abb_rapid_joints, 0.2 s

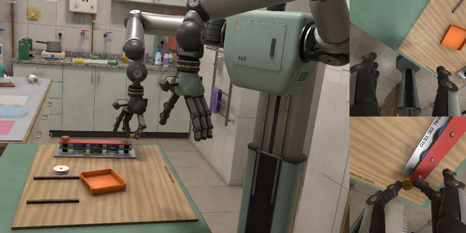R joints 100 71 -121 128 -71 -10 -128, 371 -342 106, 0 0 -100, 3 -100 0, 21, tips 0 -21 145, 23 81 144, 0 18 147, -23 82 144. L joints 118 14 -118 95 -67 25 -102, 542 63 263, 0 0 -100, 0 -100 0, 126, tips 0 76 145, 23 -74 147, 0 -74 147, -23 -74 147. Torso joints 868. Base. Camera 1247 709 527, -70 -67 -24, -71 70 9
T_ROB_R: MoveAbsJ [100.3,70.7,-120.8,127.6,-71.0,-10.0,-127.6], vmax, fine, tool0;
T_ROB_R: g_MoveTo 20.8;
T_ROB_R: Set_thumb [0.0,-20.8,145.0];
T_ROB_R: Set_index [23.0,80.7,144.5];
T_ROB_R: Set_middle [0.0,17.7,146.9];
T_ROB_R: Set_ring [-23.0,81.6,144.0];
T_ROB_L: MoveAbsJ [118.3,14.5,-118.4,94.7,-67.1,25.5,-101.5], vmax, fine, tool0;
T_ROB_L: g_MoveTo 126.1;
T_ROB_L: Set_thumb [0.0,75.7,144.9];
T_ROB_L: Set_index [23.0,-74.1,146.5];
T_ROB_L: Set_middle [0.0,-74.1,146.5];
T_ROB_L: Set_ring [-23.0,-74.1,146.5];
Set_torso [867.8];
Set_base [0.0,0.0,0.0];

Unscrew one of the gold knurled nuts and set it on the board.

T_ROB_R: MoveAbsJ [96.8,65.7,-118.2,128.5,-71.1,-11.5,-94.6], vmax, fine, tool0;
T_ROB_R: g_MoveTo 5.9;
T_ROB_R: Set_thumb [0.0,-10.2,141.4];
T_ROB_R: Set_index [23.0,80.6,144.5];
T_ROB_R: Set_middle [0.0,0.6,140.8];
T_ROB_R: Set_ring [-23.0,81.2,144.2];
T_ROB_L: MoveAbsJ [118.3,14.5,-118.4,94.8,-67.1,25.5,-101.4], vmax, fine, tool0;
Set_base [0.1,0.0,0.0];
